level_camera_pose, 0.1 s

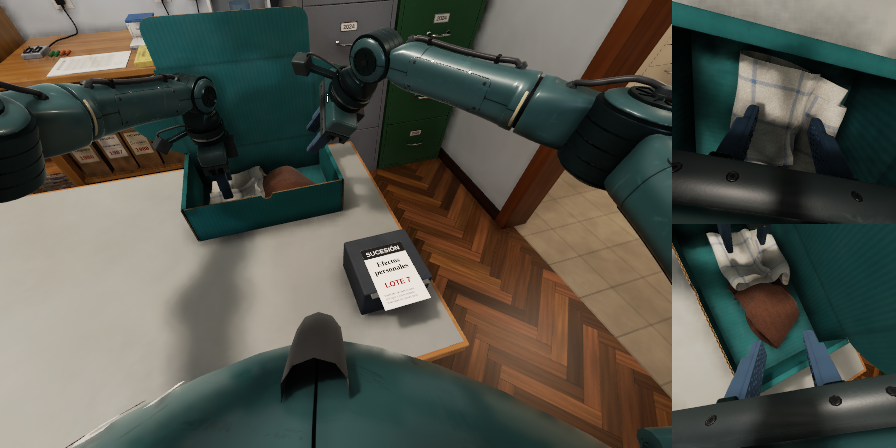R -45 323 514, -49 81 31, -4 -37 93, 40. L -248 441 507, 0 100 1, -28 -1 96, 53. Base. Head -3 49. Camera 490, 0 75 66, 100 0 0
R489581378451581531496463593040 L438610377500600501472499596053 B500500500 E500500

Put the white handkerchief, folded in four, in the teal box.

L438611377500600501472499596053
